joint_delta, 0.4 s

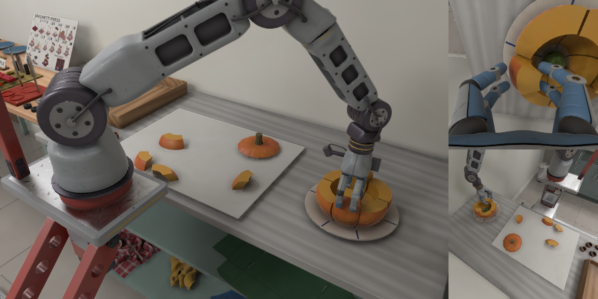R joints 45 58 84 -5 41 -46, 628 -454 98, -8 -1 -100, 99 10 -8, 51, tips 19 -34 146, 18 33 146, -18 33 146, -18 -33 146. Torso joints 552. Base. Camera -193 -627 751, 69 49 -54, 57 -82 -2

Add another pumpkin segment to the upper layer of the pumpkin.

R492484488504529504501t500500500i500500500m500500500r500499500
